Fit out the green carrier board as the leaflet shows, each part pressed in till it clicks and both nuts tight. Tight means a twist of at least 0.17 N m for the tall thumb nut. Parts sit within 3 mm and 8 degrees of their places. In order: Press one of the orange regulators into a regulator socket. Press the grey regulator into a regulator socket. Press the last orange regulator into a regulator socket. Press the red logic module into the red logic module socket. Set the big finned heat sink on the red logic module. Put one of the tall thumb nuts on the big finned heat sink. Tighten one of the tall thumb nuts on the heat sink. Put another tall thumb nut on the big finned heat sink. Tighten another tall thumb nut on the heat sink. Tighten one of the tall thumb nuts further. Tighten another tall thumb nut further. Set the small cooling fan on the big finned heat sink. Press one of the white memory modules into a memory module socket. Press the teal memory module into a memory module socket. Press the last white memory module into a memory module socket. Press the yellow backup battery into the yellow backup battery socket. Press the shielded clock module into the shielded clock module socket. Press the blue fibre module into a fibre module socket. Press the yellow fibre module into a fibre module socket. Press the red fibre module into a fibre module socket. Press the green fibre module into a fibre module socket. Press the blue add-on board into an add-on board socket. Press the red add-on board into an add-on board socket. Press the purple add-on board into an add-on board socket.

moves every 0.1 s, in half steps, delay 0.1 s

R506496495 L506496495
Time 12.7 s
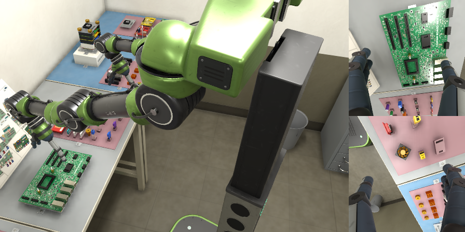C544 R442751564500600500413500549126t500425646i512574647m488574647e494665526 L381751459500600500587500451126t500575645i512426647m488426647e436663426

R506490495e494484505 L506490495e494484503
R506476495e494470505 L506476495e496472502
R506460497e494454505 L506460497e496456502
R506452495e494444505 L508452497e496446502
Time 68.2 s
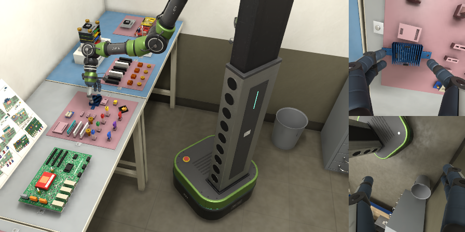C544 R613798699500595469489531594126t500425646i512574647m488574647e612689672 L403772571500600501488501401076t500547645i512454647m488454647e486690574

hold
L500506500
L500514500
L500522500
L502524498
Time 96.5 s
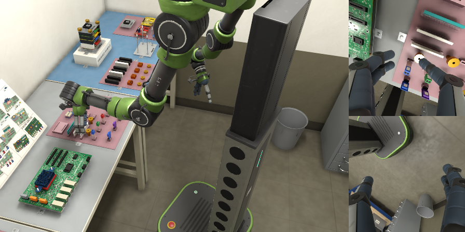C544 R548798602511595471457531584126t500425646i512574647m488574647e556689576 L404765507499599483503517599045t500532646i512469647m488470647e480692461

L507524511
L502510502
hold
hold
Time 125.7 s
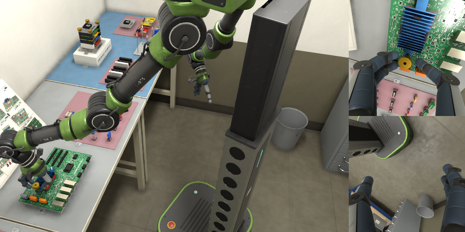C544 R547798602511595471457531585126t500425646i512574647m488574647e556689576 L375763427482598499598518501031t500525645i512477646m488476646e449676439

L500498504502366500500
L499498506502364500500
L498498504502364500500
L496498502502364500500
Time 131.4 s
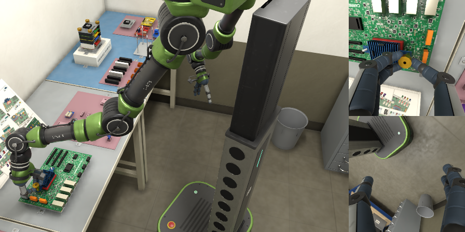C544 R547798601511595471457531585126t500425646i512574647m488574647e556689576 L374763426507598517465519408012t500515644i512484646m488486646e461684442

L500496502498612504500
L500496500498588504500
L500496500498564502500
L502496498500536502500
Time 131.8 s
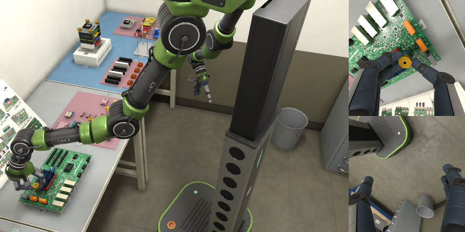C544 R547798602511595471457531585126t500425646i512574647m488574647e556689576 L374763426515598509414517452012t500515644i512484646m488486646e465687441

L502496498
hold
hold
Lt500479490i500520491
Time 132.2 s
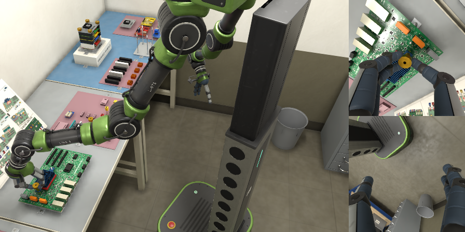C544 R547798602511595471457531585126t500425646i512574647m488574647e556689576 L374763427516599506407517467012t500515644i512484646m488486646e465687441

Lt500484493i500515494m500514494
L502496496500496500500t500494498i500505498m500505498
L502496496500492500500t500501500i500499500m500499500
L504496496500478500500t500502500i500498500m500498500
L504496496498462502500t500503500i500497500m500497500
L503498494498438502500t500503500i500496500m500497500
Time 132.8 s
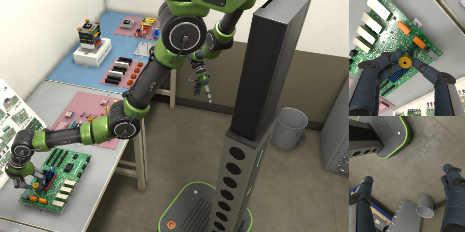C544 R548798602511595471457531585126t500425646i512574647m488574647e556689576 L374763426516598507409517462017t500517644i512483646m488484646e465687441

L506498495500416500500t500506500i500495500m500494500
L506498495500396500500t500505501m500494500
L506498495500382500500
L506498495500376500500m500498500
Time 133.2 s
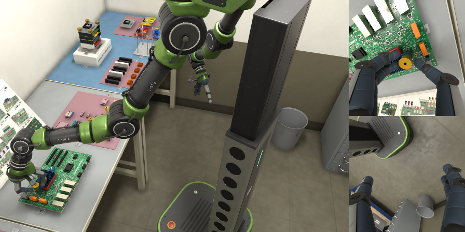C544 R548798602511595471457531585126t500425646i512574647m488574647e556689576 L374763426511598514435517426027t500523644i512478646m488478646e464686442

L506498497500374500500
L506498499498382500500t500501500
L508498499498396500500
L506498499500420500500
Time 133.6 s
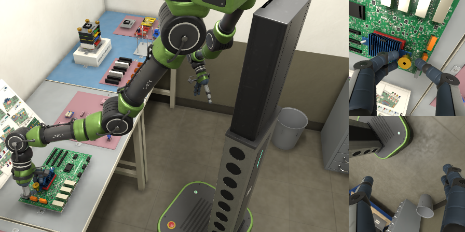C544 R547798602511595471457531585126t500425646i512574647m488574647e556689576 L375763426498598517503517402030t500524645i512477646m488476646e459683442

L506498499500442500500
L504498500500466498500
hold
hold
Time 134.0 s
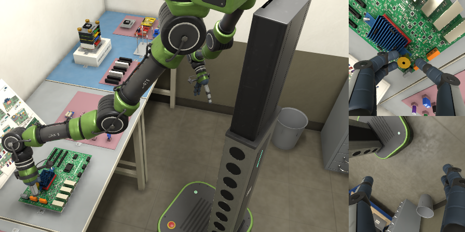C544 R548798602511595471457531585126t500425646i512574647m488574647e556689576 L375763425492599515542517411031t500525645i512477646m488476646e455681442

hold
hold
hold
L500498500
hold
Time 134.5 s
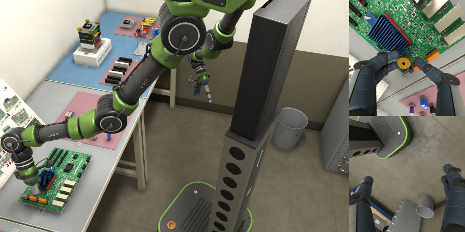C544 R548798602511595471457531585126t500425646i512574647m488574647e556689576 L375763426492599515544517412031t500525645i512477646m488476646e455681442

hold
hold
L502498500500502502500t500497500i500504500m500503500
L502498500500506502500t500496500m500504500
L502498500500516500500i500504500
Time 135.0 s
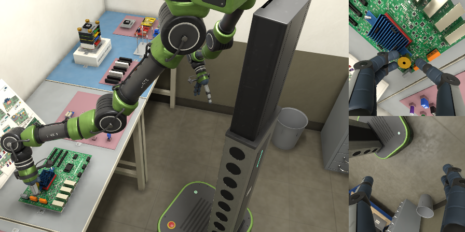C544 R548798602511595471457531585126t500425646i512574647m488574647e556689576 L375763426492599515543517412030t500524645i512478646m488477646e455680442

L500498498500530500500t500496500i500505500m500504500
L498498498500556500500t500496500m500504500
L498498498500580500500t500496500i500501500m500504500
L498498498500604500500t500496501i500499500m500504501
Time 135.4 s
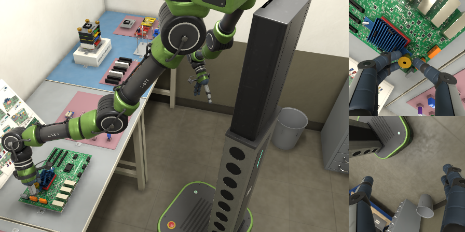C544 R548798602511595471457531585126t500425646i512574647m488574647e556689576 L375763426495599516528517405020t500519645i512482647m488481646e456681442

L496498498500620502500t500501500i500502499m500499500
L498498500500628502500t500491496i500510496m500506497
L496498500500630502500t500482491i500518493m500514494
L498498502498622502500t500476488i500521492m500519492
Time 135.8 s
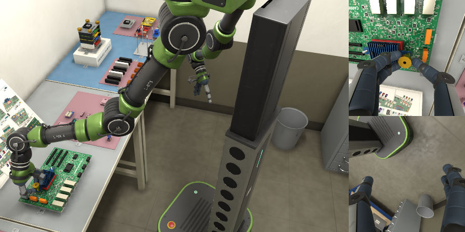C544 R548798602511595471457531585126t500425646i512574647m488574647e556689576 L374763426506598517461518409016t500517645i512483646m488483646e461685442

L496498502498608502500t500478489i500519493m500517493
L498496500498584502500t500481491i500517494m500515494
L498496500500560502500t500486494i500513495m500511496
L500496500500534502500
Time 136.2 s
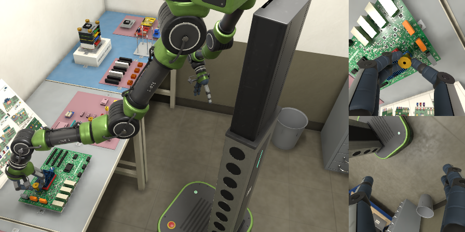C544 R548798602511595471457531585126t500425646i512574647m488574647e556689576 L374763426515599509413517453013t500514644i512484646m488485645e464686441

Lt500484493i500516494m500514495
Lt500481491i500518493m500516494
Lt500479490i500520492m500517493
L500496498500500500500
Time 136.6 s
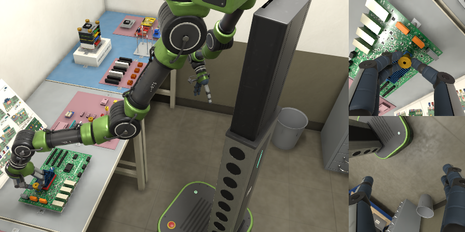C544 R548798602511595471457531585126t500425646i512574647m488574647e556689576 L373763426515599506407517467013t500514644i512484646m488485646e465687441

hold
Lt500484493i500515494m500513495
Lt500495498i500505498m500505498
Lt500501500i500499500m500499500
Lt500502500i500498500m500498500
L502496498t500503500i500498500m500497500
Lt500504500i500497500m500497500
Lt500513501i500488500m500488500
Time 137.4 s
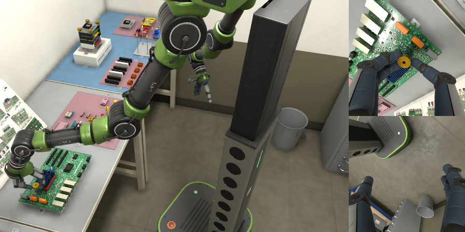C544 R548798602511595471457531585126t500425646i512574647m488574647e556689576 L373763426515599506407516467020t500517644i512480647m488481646e465687441

Lt500512501i500487500m500486500
Lt500510501i500492500m500490500
Lm500497500
hold
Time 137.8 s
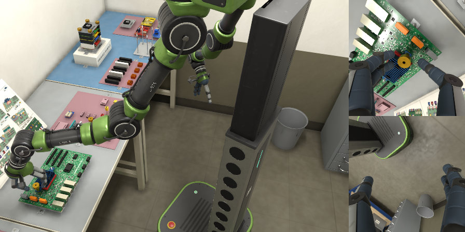C544 R548798602511595471457531585126t500425646i512574647m488574647e556689576 L373763426515599506407517467044t500530645i512469647m488468646e465687441

Lm500501500
L502494500
L502478502
L505462508
L513456535500502500500
L522460570500506500500
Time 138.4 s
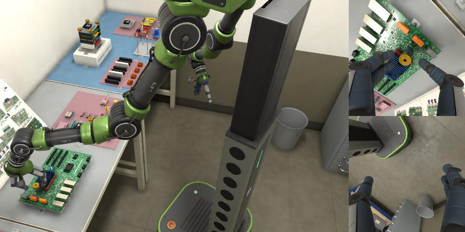C544 R547798602511595471457531585126t500425646i512574647m488574647e556689576 L373760427515599506407516467045t500531645i512469647m488469646e466687441

L534470613500508500500
L541480641500510500500
L547490658500510498500
L547496664502510498500
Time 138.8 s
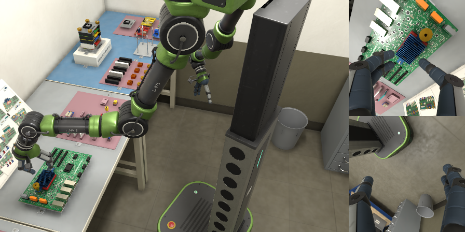C544 R548798602511595471457531585126t500425646i512574647m488574647e556689576 L378754443515599505406516470045t500531645i512469647m488469646e473691447

L549504664502510498500
L549508664502510500500
L549512662500510500500
L547516662500510500500
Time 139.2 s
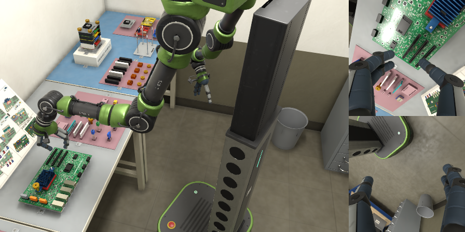C544 R548798602511595471457531585126t500425646i512574647m488574647e556689576 L387755472516599504404517476045t500531645i512469647m488469646e479693455

L547520662502510498500
L547524662502510500500
L547528658502510500500
L546534652502510500500
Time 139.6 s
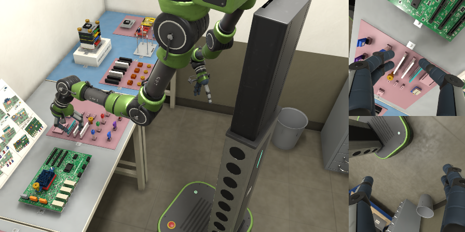C544 R548798602511595471457531584126t500425646i512574647m488574647e556689576 L395758502517599503403517482045t500531645i512469647m488469646e479692463

L538536633502508500500
L532540610502508500500
L522540570
L514536539
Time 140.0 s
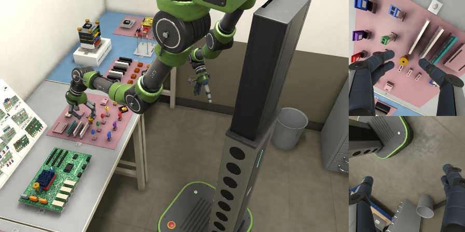C544 R548798602511595471457531584126t500425646i512574647m488574647e556689576 L402765526517599502402517488045t500531645i512469647m488469646e476688474

L505524514
hold
hold
hold
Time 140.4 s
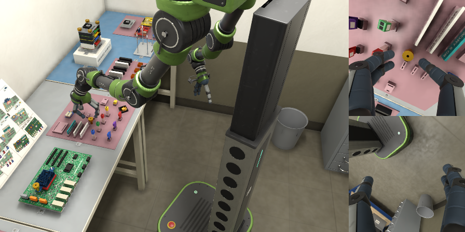C544 R548798602511595470457531584126t500425646i512574647m488574647e556689576 L404770532517599502402517489045t500531645i512469647m488469646e474686478

L502498496
hold
L502506496t500495500i500505500m500505500
L502520496
L500528496i500505500m500505500
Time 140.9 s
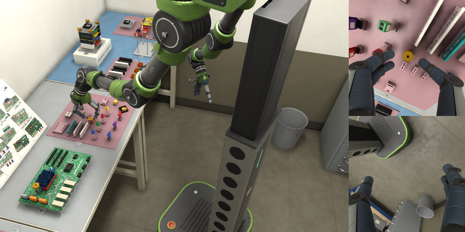C544 R548798602511595470457531584126t500425646i512574647m488574647e556689576 L404770531517599502402517489043t500530645i512470647m488470646e474686478

L500526496t500496500i500505500m500505500
L500518498t500496500i500505500m500505500
L502510498t500496500i500505500m500505500
L502504498t500496500i500505500m500505500
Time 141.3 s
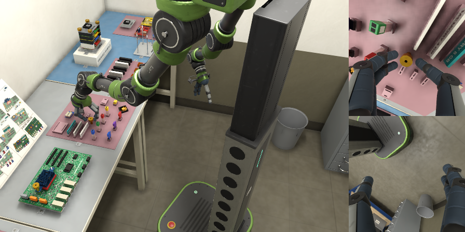C544 R548798602511595470457531584126t500425646i512574647m488574647e556689576 L404775531517598502402517489031t500524645i512477647m488476646e473685479

Lt500496500i500505500m500504500
Lt500496500i500505500m500504500
Lt500496500i500505500m500504500
Lt500496500i500505500m500504500
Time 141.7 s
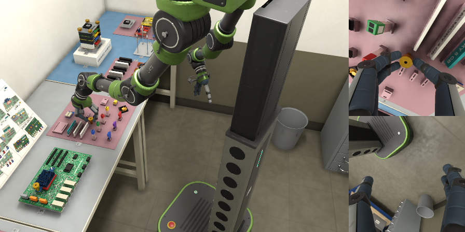C544 R548798602511595470457531584126t500425646i512574647m488574647e556689576 L404775531517599502402517489020t500519645i512482647m488482646e472685479

Lt500501500i500500499m500505500
Lt500499500i500502499m500501500
Lt500490496i500509497m500506498
L502488498500498500500t500480492i500516495m500512495
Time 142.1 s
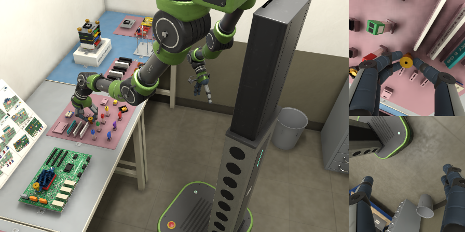C544 R548798602511595470457531584126t500425646i512574647m488574647e556689576 L404775531517599502402517489018t500519646i512484647m488485647e472685479

L502468496500494500500t500481492m500513495
L497448486502476502500i500515494m500513494
L493434470502446504500m500514494
L490434455507414505500t500482492i500516493
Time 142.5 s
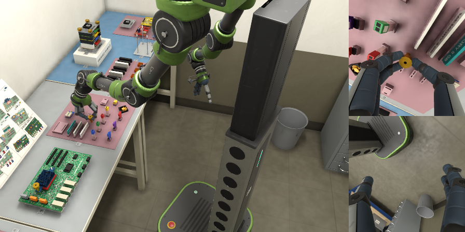C544 R548798602511595470457531584126t500425646i512574647m488574647e556689576 L404771531517599504403517484013t500516645i512485647m488485646e474686478

L489438445511392507500t500480490i500518492m500516493
L488450439515382509500t500477488i500519491m500518492
L486458437517378509500i500520491m500519492
L486464437521378508500
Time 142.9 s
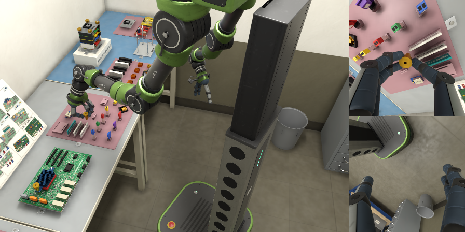C544 R548798602511595470457531584126t500425646i512574647m488574647e556689576 L401760523506598517427516433012t500515644i512485646m488486646e478689472

L486468439523376508500
L486472439527378508500
L488476439529378505500
L486476439530378503500
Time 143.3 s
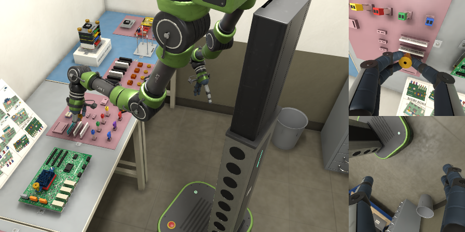C544 R548798602511595470457531584126t500425646i512574647m488574647e556689576 L398755512484595528491526404012t500515644i512485646m488486646e481692466

L487478441532378501500
L487480441534380499500
L487482441536380497500
L485482441536380495500
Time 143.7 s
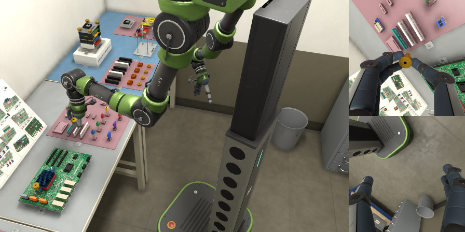C544 R548798602511595470457531584126t500425646i512574647m488574647e556689576 L395751502462589525555544429012t500515644i512485646m488486646e484693461

L485484441537380491500
L485486441537380489500
L485486441535380487500
L483488441535380485500
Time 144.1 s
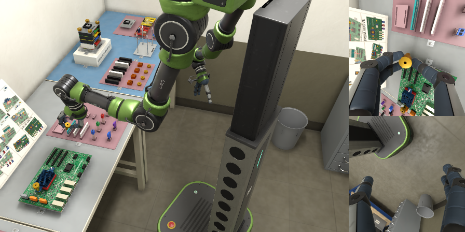C544 R548798602511595470457531585126t500425646i512574647m488574647e556689576 L392748492452587513587549495012t500515644i512485646m488486646e485694456

L483490441532380481500
L483492441530380479500
L483492441528380479500
L483492441526380480500
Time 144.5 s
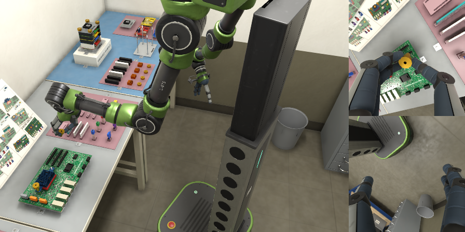C544 R548798602511595471457531585126t500425646i512574647m488574647e556689576 L389746481458591496569534564012t500515644i512485646m488486646e484694453

L483494441524378478500
L483498441520378478500
L483500441518378478500t500478489i500521491m500520491
L483504441514378479500
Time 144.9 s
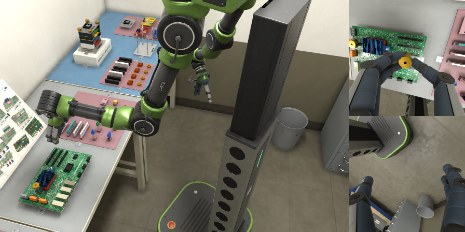C544 R548798602511595471457531585126t500425646i512574647m488574647e556689576 L385746471479597486509516598012t500515644i512485646m488486646e481694451

L481506442512376481500
L483512443510378481500
L483518445507380485500
L485526449505392488500
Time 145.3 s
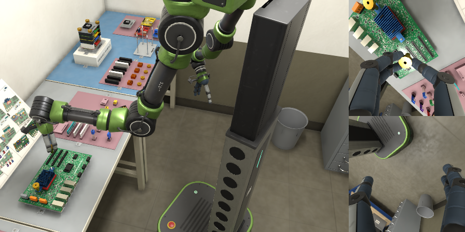C544 R548798602511595471457531585126t500425646i512574647m488574647e556689576 L382747461503599487440512579012t500515644i512486646m488486646e478693449

L488538457503408492500
L493536468502434496500
L496522482500464500500
hold
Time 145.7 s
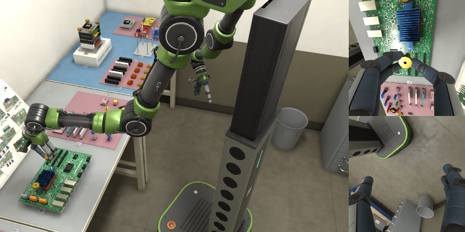C544 R548798602511595471457531585126t500425646i512574647m488574647e556689576 L380753453515599495407516534012t500515644i512486646m488486646e474691448

hold
hold
hold
L502512498500498500500
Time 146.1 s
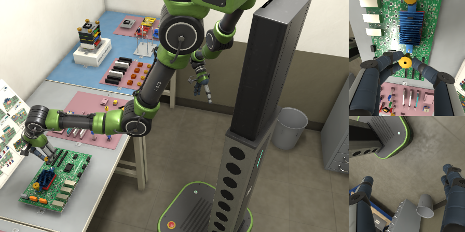C544 R548798602511595471457531585126t500425646i512574647m488574647e556689576 L380754452515599496405515528012t500515644i512486646m488486646e474691448

L502524498500496498500
L502524498
hold
hold
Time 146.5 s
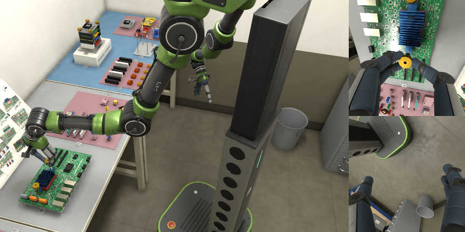C544 R548798602511595471457531585126t500425646i512574647m488574647e556689576 L380757452516599496405516526012t500515644i512486646m488486646e474691448

hold
L504500500500500502500
L504500500502500502500
L504502500
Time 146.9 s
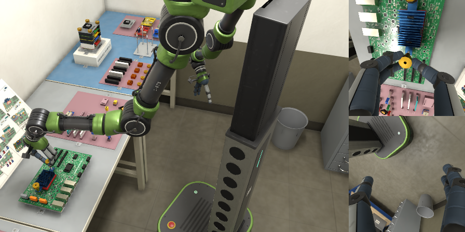C544 R548798602511595471457531585126t500425646i512574647m488574647e556689576 L380758452515599496405516526012t500515644i512486646m488486646e474691448

L502502498
L502506498
L502508498
L502508500
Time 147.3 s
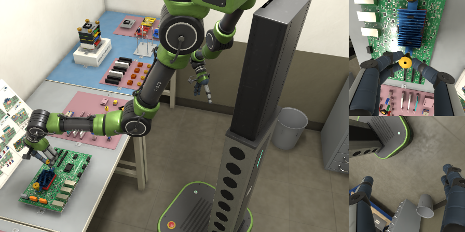C544 R548798602511595471457531585126t500425646i512574647m488574647e556689576 L380759452515599497405516526012t500515644i512486646m488486646e474691448

L502508500
L502506500
Lt500479490m500520490
hold
